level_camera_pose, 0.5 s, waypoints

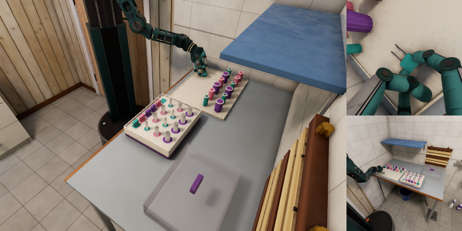R 221 595 1033, 48 82 -31, -69 57 44, 33, tips 0 29 106, 21 12 153, -19 11 152. Base. Camera 1468, 3 68 73, 100 -4 0
R555649508548582469431557544033t500500500i500500500m500500500 B500500500

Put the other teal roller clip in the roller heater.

R553641506549582470436557551019t500500499i487492494m513492494
